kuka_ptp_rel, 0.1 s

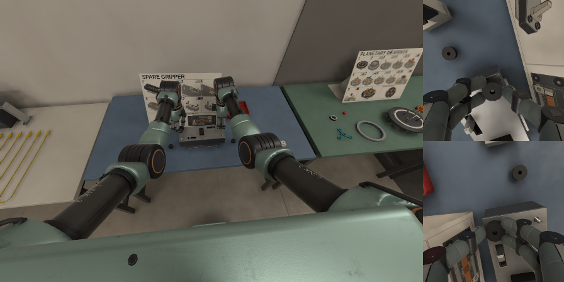R joints 49 -13 44 -9 -93 -163, 639 -107 897, -1 0 -100, -99 13 1, 19, tips 0 -18 145, 12 18 147, -12 17 147. L joints 48 -14 44 -9 -93 163, 638 103 896, 0 -1 -100, 89 -45 0, 20, tips 0 20 145, 12 -17 147, -12 -17 147. Torso joints 781. Base. Camera 127 -6 1529, 54 -5 -84, -10 -100 0

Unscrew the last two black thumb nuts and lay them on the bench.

R: PTP_REL {A1 0.14, A2 0.02, A3 0.14, A4 0.04, A5 -0.32, A6 12.19}
R: GRIP(22.0)
R: SET_middle({middle_x 0.0, middle_y 1.0, middle_z -0.5})
L: PTP_REL {A1 0.26, A2 -0.06, A3 -0.11, A4 -0.06, A5 -0.28, A6 -12.30}
L: GRIP(23.6)
L: SET_thumb({thumb_x 0.0, thumb_y 1.0, thumb_z -0.5})
